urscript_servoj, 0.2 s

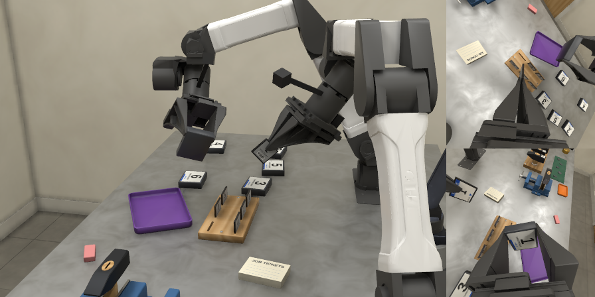R joints 8 25 81 72 38 67, 408 -94 185, -9 78 -61, 87 36 33, 54. L joints 79 29 67 84 127 -65, 267 -45 184, 58 12 -80, 51 -82 25, 3. Camera 189 864 512, 17 -92 -34, -99 -17 -3
servoj([0.1310, 0.4433, 1.4125, 1.2608, 0.6621, 1.1696]) # right
rq_move(70) # right
servoj([1.3704, 0.5071, 1.1641, 1.4708, 2.2099, -1.1389]) # left
rq_move(246) # left

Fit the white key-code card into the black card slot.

servoj([0.1781, 0.4433, 1.4869, 1.1849, 0.5953, 1.4394]) # right
rq_move(104) # right
servoj([1.4744, 0.4325, 1.3529, 1.3611, 2.3547, -1.2362]) # left
rq_move(255) # left
